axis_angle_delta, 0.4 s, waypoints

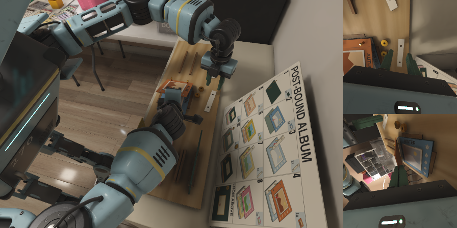R 485 262 919, -12 88 -45, -1 -46 -89, 1. L 621 356 901, -1 1 -100, 94 -34 -1, 36. Camera 589 -180 1436, -15 56 -81, 98 21 -4

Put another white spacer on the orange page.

right position: 0.0 0.0 -0.1; rotation: 0.99 -0.08 -0.08 0.3; gripper: 0.0
left position: -0.2 -2.9 -2.2; rotation: 0.00 0.01 1.00 9.2
